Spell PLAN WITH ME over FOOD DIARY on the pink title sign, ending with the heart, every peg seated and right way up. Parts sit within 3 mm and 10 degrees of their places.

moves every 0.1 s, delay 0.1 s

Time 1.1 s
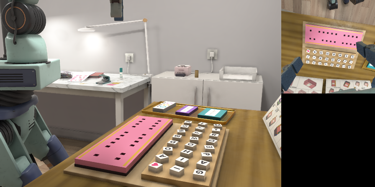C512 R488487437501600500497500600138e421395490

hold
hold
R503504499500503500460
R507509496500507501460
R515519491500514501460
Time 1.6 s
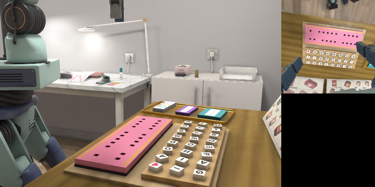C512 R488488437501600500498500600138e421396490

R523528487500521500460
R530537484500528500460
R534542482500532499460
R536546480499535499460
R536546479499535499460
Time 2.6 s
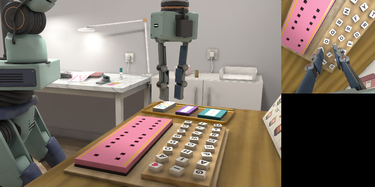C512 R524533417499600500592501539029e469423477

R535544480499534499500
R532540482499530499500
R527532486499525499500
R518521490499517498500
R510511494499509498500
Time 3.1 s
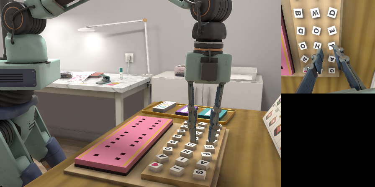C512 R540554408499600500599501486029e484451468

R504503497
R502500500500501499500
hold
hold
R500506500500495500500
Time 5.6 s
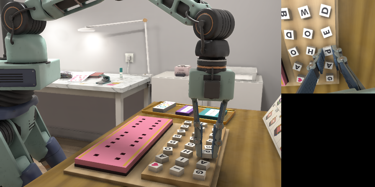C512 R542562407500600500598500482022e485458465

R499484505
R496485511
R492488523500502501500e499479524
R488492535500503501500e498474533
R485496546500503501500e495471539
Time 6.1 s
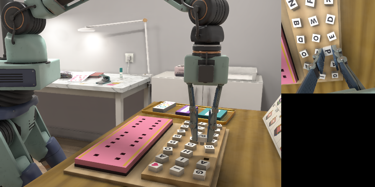C512 R539554415500600500598500479022e484450471

R482499553500504501500
R481500556500504501500
R481500557500504501500
R481501557500504501500
R481501556501504500500
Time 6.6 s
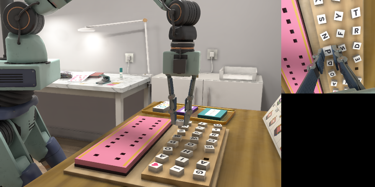C512 R530554444500600499596499472022e480434494

R481502557501504500500
R482503554500504501500
R484504548500503501500
R487503540501503501500
R491502526
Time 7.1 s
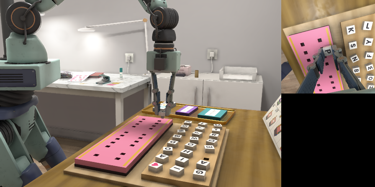C512 R520555473501600499594499465022e471424511

R495502515
R498501506
R500500501500501500500
hold
hold
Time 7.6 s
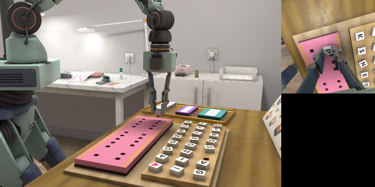C512 R518556479500600500593500463022e469423515

R501504499
R502509499500499500500
R502510499
R500509499
R499508500
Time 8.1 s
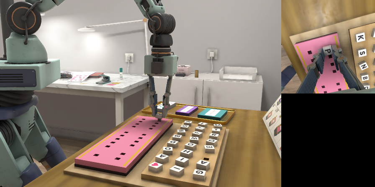C512 R519559479500600500593500464022e471425515

R500508500
R500510500
R500511500
R500509500
hold
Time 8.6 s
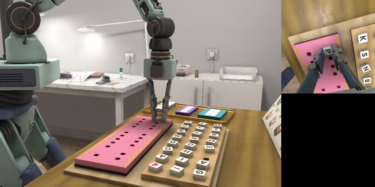C512 R519562479500600500593500464022e472426514

hold
R500511500
R500513500e506508504
Re506508504
hold
hold
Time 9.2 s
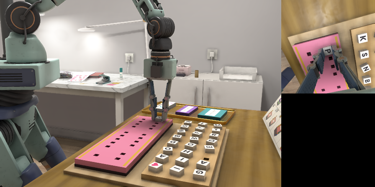C512 R519562479500600501593500464022e473427514

R500507500
R500501500
R500500500
hold
hold
R500500500500500500510
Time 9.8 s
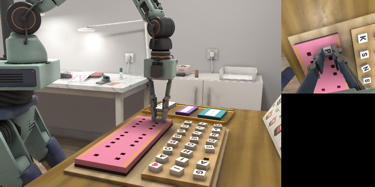C512 R519562479500600500593500464022e472426515

hold
hold
hold
hold
hold
R500495500
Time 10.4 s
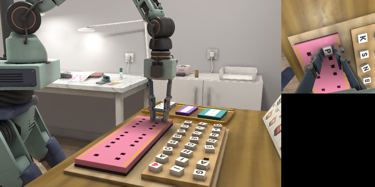C512 R519561479500600500593500464032e472426515

R500490499
R502488499500498500500
R505489499500495500500
R514492496500486500500
R523495493500475500500
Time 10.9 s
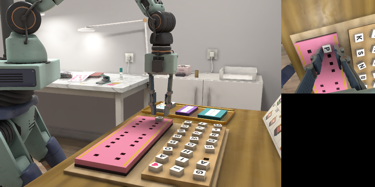C512 R520557478500600500595500467032e470424515

R532499489500465500500
R540502487500457500500
R543504486500454500500
R543505487501454500500
R538506488501459499500
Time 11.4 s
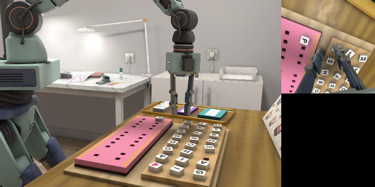C512 R538556472499600500594501535032e478431505

R532506490500465499500
R521504494500477499500
R512503497500487499500
R505501498500495499500
hold
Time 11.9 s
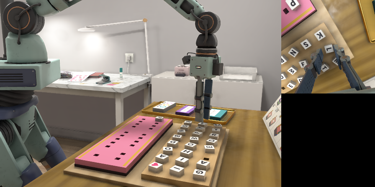C512 R552559468499600500563501578032e484441495

R500500500
hold
R500501500
R500507501
R500512501500499500500
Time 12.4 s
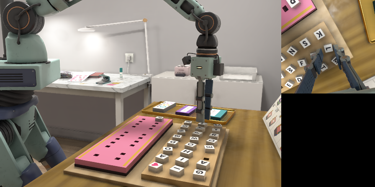C512 R553559468500600500561500580032e484441495

R500512500
R501508500
hold
R500501500
R500500500500500500482
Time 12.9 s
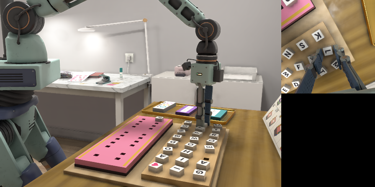C512 R553564468500600500560500580032e486444495

hold
R500501500
hold
hold
hold
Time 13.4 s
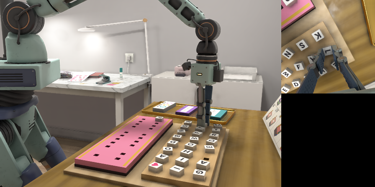C512 R553564468500600500560500580022e486444495

hold
hold
R500497500500495500500
R500492500500491500500
R500487500500494500500e496493502
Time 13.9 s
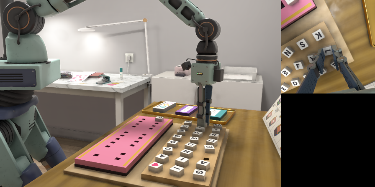C512 R553563468500600500556500583022e486444495

R499484500e496492504
R496484501500503500500
R491485501500509500500
R482488502500520500500
R472492503500530501500
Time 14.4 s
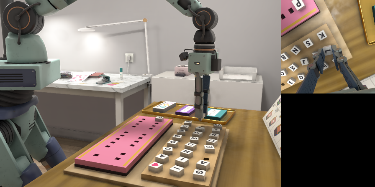C512 R550555468501600500562500579022e483438496

R464497504500538501500
R458500504500545501500
R455502505500548501500
R456503505500547501500
R462503504500541501500
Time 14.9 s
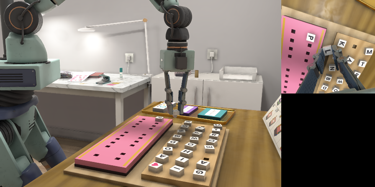C512 R529554471500600500599500511022e474427505

R468503503499534501500
R479503502499523501500
R488502501500513501500
R496501500500505501500
R499500500500502500500
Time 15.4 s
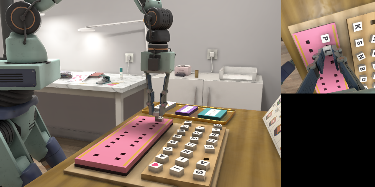C512 R516555472500600500593500464022e469422511

hold
R500500500
R500501500
R500506500500499500500
R501510500e506507501
R501510499e506507501
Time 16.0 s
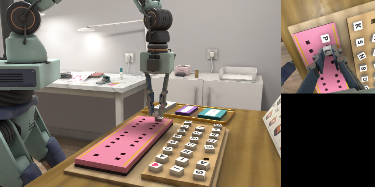C512 R516556472500600500593500464022e470423511

R501508500
R500508500
R500509500
R500510500
R500511500
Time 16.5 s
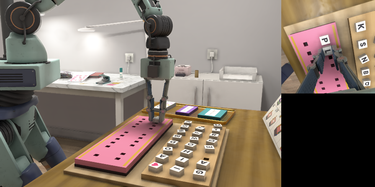C512 R516561472500600500593500464022e472426511

R500509500
hold
hold
R500504500
R500501500
